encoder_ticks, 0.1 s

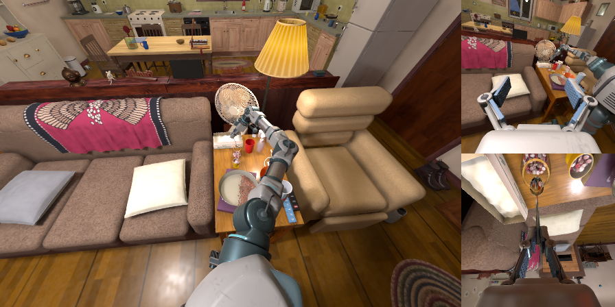R joints 118 109 -107 63 -72 76 119, 276 -788 207, 48 12 -87, -23 97 1, 8. L joints 57 43 -8 100 -53 78 -26, 477 193 531, 6 -100 -7, -98 -7 17, 96. Torso joints 296. Base. Head -72 50. Camera 62 -77 914, 19 -61 -77, -95 -31 0
3387,3284,825,2760,1225,2908,3399,8,2693,2536,1954,3186,1443,2940,1756,96,296,0,0,2048,1227,2618

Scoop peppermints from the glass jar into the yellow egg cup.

3406,3298,770,2746,1269,2866,3352,0,2693,2536,1954,3185,1444,2940,1755,96,296,0,0,2048,1228,2618
